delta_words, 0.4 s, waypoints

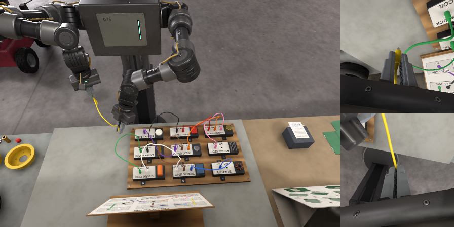R -353 684 638, 0 100 0, -88 0 -47, 3. L -249 844 556, -33 87 -36, 75 0 -66, 10. Base. Camera 1032, 0 79 62, 100 0 0

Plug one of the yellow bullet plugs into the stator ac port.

R right 0 close 3 L right 31 up 71 near 7 tipaway 0 close 10 B500500500
